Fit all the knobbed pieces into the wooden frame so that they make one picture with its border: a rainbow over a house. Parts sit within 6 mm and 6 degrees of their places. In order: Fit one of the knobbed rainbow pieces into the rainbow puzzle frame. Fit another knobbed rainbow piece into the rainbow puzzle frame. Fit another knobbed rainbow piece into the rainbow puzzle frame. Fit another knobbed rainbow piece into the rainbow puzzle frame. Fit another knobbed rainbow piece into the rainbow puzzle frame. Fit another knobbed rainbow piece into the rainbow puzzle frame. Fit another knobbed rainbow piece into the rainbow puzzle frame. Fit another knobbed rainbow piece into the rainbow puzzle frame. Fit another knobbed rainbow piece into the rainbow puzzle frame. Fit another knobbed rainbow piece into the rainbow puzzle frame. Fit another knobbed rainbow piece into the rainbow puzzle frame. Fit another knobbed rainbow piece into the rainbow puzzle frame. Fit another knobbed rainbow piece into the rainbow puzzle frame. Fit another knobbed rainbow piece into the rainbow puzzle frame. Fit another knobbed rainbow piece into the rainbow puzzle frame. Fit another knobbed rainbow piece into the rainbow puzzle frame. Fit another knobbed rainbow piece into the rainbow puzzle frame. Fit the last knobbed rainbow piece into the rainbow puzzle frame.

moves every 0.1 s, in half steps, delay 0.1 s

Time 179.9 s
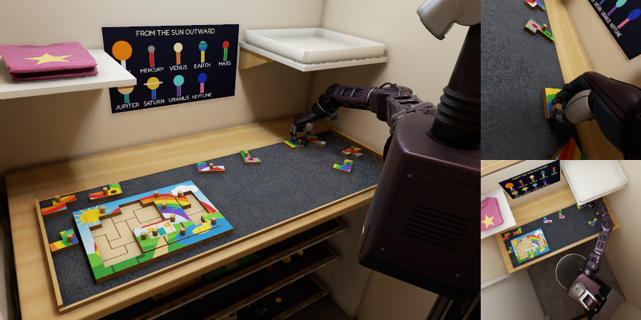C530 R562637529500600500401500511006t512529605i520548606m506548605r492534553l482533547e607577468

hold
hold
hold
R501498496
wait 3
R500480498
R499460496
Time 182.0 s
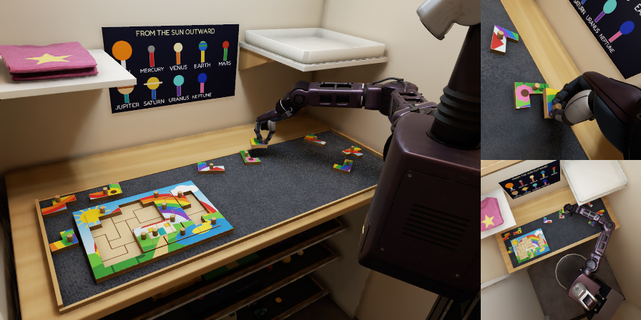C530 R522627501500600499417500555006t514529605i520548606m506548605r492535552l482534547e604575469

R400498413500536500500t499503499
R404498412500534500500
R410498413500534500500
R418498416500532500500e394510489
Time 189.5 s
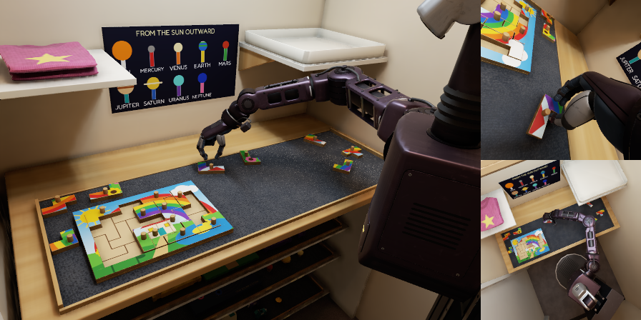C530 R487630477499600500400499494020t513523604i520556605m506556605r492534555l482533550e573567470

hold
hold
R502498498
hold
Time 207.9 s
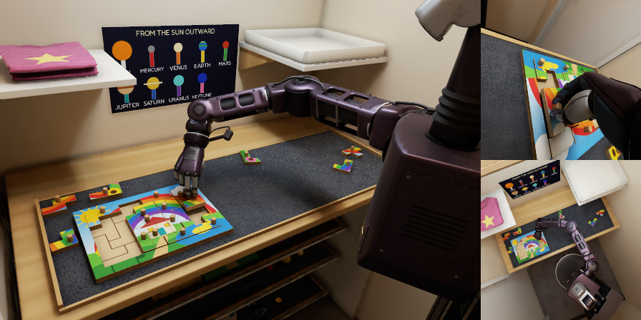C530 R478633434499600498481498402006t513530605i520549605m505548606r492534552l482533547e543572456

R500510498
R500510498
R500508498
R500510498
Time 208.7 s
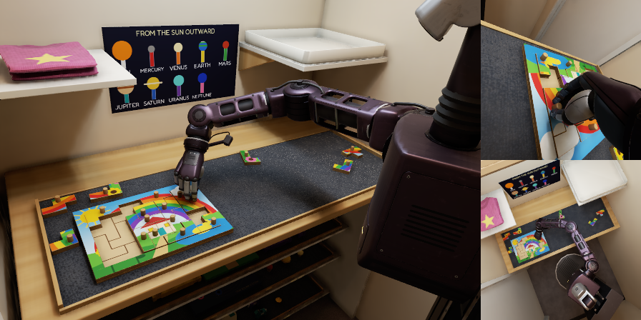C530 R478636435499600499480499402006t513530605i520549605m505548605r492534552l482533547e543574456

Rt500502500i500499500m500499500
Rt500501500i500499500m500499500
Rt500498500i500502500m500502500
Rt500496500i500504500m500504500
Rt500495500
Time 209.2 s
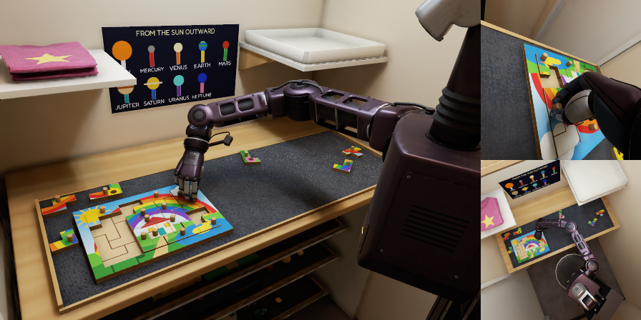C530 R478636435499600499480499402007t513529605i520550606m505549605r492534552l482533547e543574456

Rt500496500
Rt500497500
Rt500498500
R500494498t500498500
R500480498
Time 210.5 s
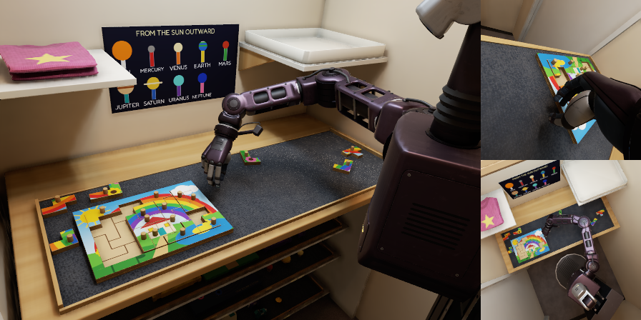C530 R499630449498600499452499412020t513523604i520555606m505556606r492534555l482533549e575568470

R607498570500542498500e632494511
R607500570500542498500e630500501
R605500570500542498500e623506492
R605500572500544498500
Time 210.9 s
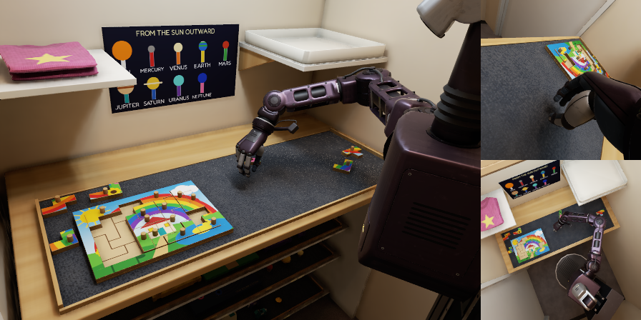C530 R521630463499600499429499430020t513523604i520555606m505556606r492534555l482533550e601568470

R605498570500544500500
R605498570500542500500
R605500570500542498500
R603500571500542498500
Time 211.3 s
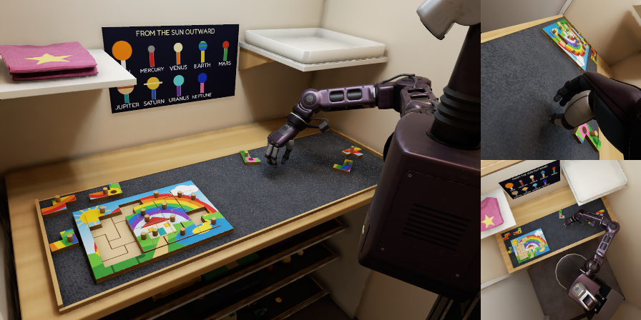C530 R542630478498600500411498455020t513523604i520555606m505556606r492534555l482533550e622570463

R605500572500544498500e573512458
R603498571500542498500e560516462
R603498569500542498500e554514461
R603500569500542498500
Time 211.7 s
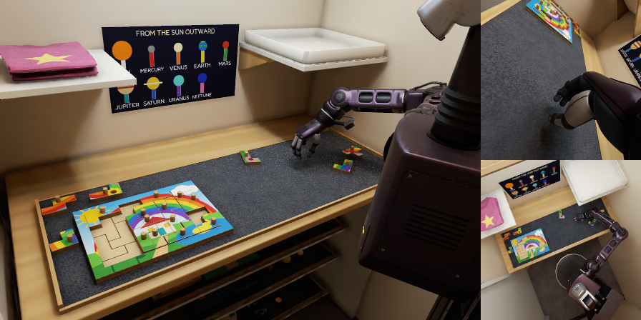C530 R564630493499600499401499484020t513523604i520555606m505556606r492534555l482533550e636572455

R605500572500544498500
R603500571500542498500
R601498571500542498500
R601498571500542498500
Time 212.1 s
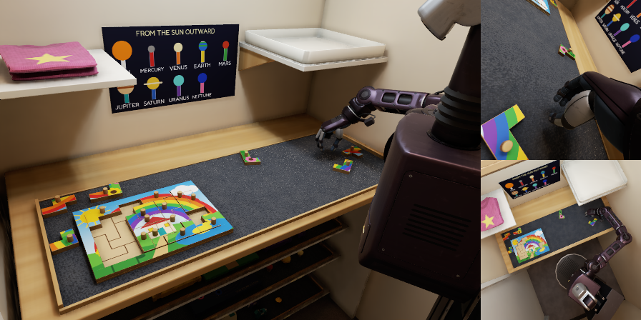C530 R586630507499600499401500514020t513523604i520555606m505556606r492534555l482533550e641573450

R597500568502542498500
R583502558502536498500
R562504542502526498500
R532508524502514498500
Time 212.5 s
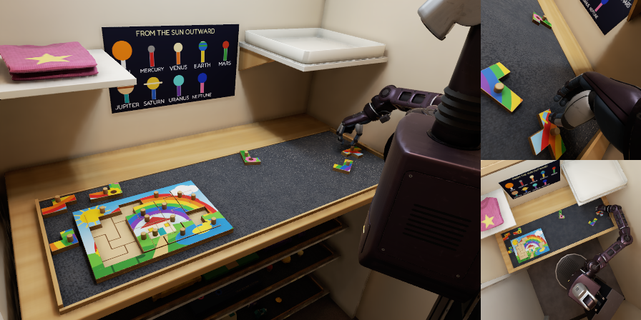C530 R605630520500600500408500540020t513523604i520555606m505556606r492534555l482533550e642573450

R510508510500506500500
R500506502500502500500
hold
hold
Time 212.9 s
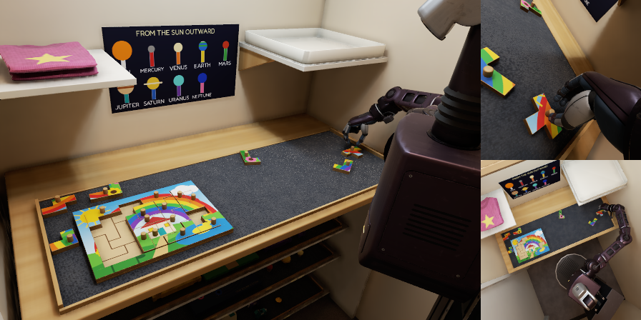C530 R608632522500600500410500544020t513523604i520555606m505556606r492534555l482533550e641574451

hold
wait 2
R494498497
hold
hold
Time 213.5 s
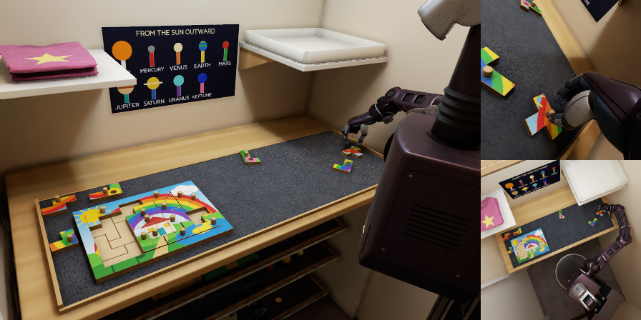C530 R608632522500600500410500544020t513523604i520555606m505556606r492534555l482533550e641574451

hold
R504502499
R509506497
R509514497
R502518498t500501500i500498500m500499500
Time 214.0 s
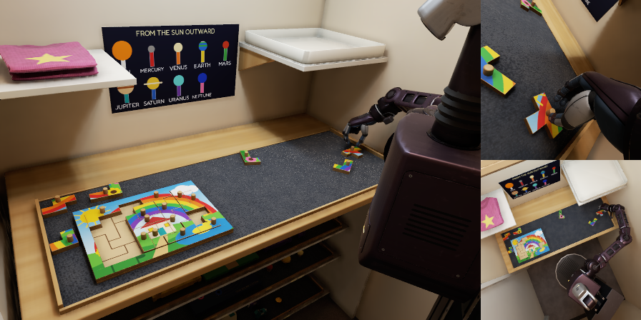C530 R609633522500600500410500544020t513523604i520555606m505556606r492534555l482533550e641574451

R498520500t500504499i500497499m500497499r500500499l501500499
R496518499t500505500i500494500m500494500r499500500l501500500
R498512498i500494500
R498504498t500503500m500495500l500500501
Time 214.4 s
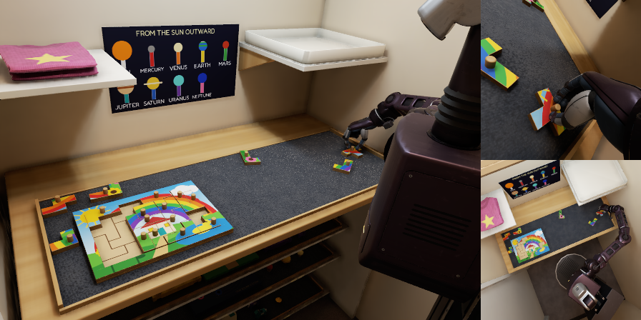C530 R609637522500600500410500544013t513526604i520551605m505552605r492534555l482533549e640576451

R498500498t500504500
Rt500501499i500498499
Rt500503499i500497499m500498499r500500498l500500499
Rt500503499i499497499l500500498
Rr500500497
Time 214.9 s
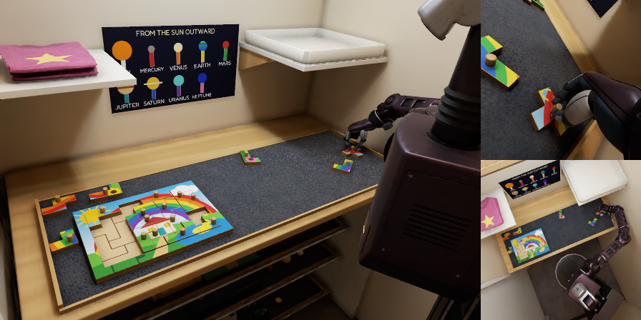C530 R609638522500600500410500544006t513529604i520548605m505548605r491534554l482533549e640576451

Rl500500498
Rr500501498
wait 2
R498478498
R496456497
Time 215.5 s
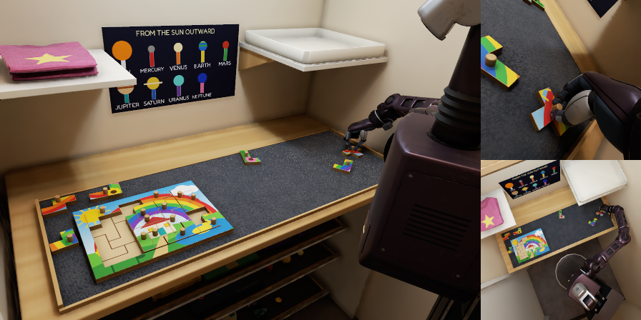C530 R609636522500600500410500544006t513529604i520548605m505548605r491535552l482533547e640575451

R490444490
R477446480500496498500
R452466461500492500500
R427486442500488500500
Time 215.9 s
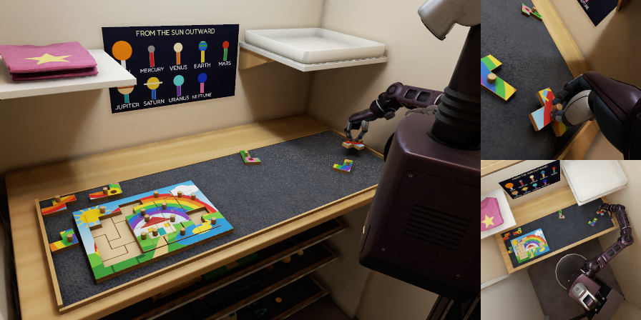C530 R603627517500600500409500541006t513529604i519548605m505548605r491535552l482533547e644571448

R409498427500486500500
R402500422500486500500e510494490
R401500419498486500500
R399498419498484502500
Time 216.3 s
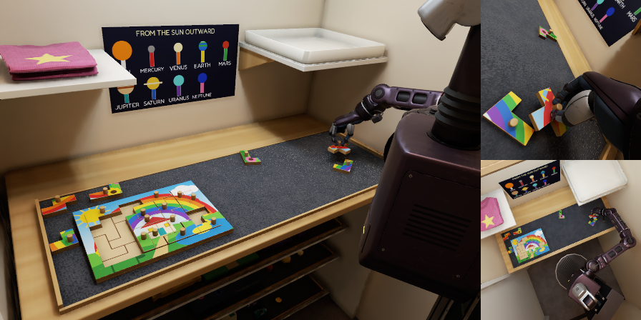C530 R586627504501600500406501533006t513529604i519548605m505548605r491535552l482533547e646569446

R399498417500484502500
R399500417500484500500
R399500417500484500500
R401500419498484500500e463500536
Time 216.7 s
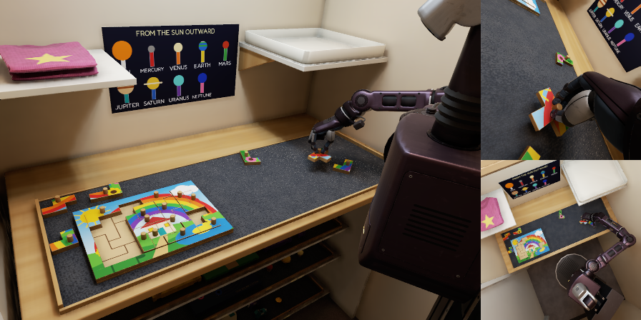C530 R566627487501600501402501522006t513529604i519548605m505548605r491535552l482533547e642566450

R401500419498484502500e457506537
R399498419500484502500e448506543
R403500420500486500500e439506544
R409498427500486500500
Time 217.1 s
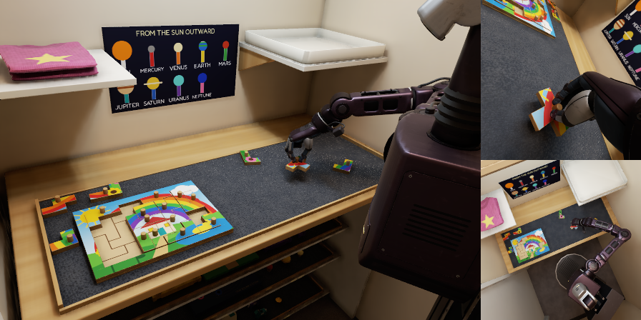C530 R546626472500600500401500511006t513529604i519548605m505548605r491535552l482533547e632567458

R433500443500490500500
R458500464500494502500
R481500482
R493498493500498500500
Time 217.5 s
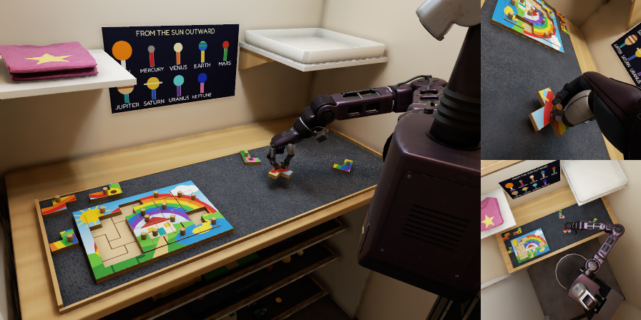C530 R535627463500600500400500506006t513529604i519548605m505548605r491535552l482533547e624568463

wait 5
R500500498
hold
R500502498
hold
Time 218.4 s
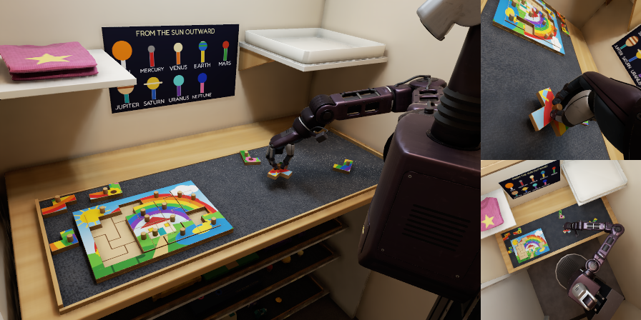C530 R536627463500600500400500505006t513529604i519548605m505548605r491535552l482533547e623568463

hold
hold
B501503498
B505512491
R498498498 B511524481
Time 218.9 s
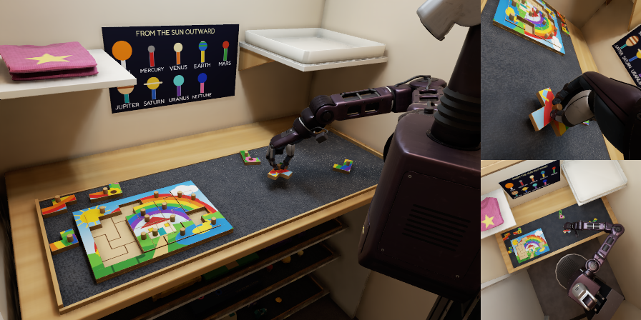C530 R536627463500600500400500506006t513529604i519548605m505548605r491535552l482533547e623568461

R495496495500500500500 B518536471
B523546464
R494500497 B526554459
B528558455
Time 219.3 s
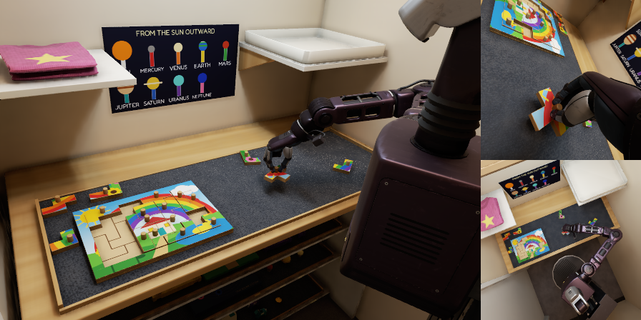C530 R531626455500600500401500516006t513529604i519548605m505548605r491535552l482533547e618568445

B528557455
B527554457
B524549461
B519539469
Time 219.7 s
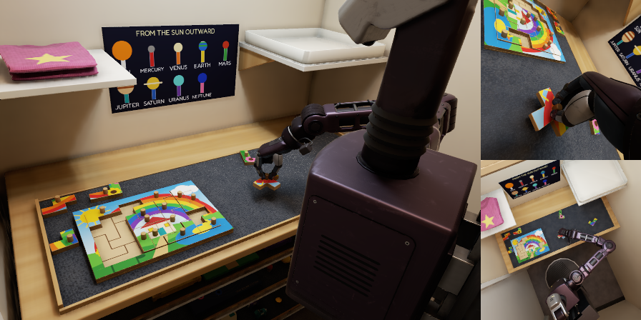C530 R524627447500600500404500527006t513529604i519548605m505548605r491535552l482533547e609568425

B514529477
B508517487
hold
hold
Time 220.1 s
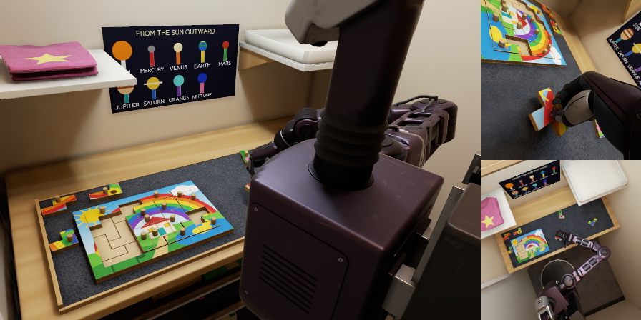C530 R520627443500600500406500533006t513529604i519548605m505548605r491535552l482533547e605568419

hold
hold
hold
hold
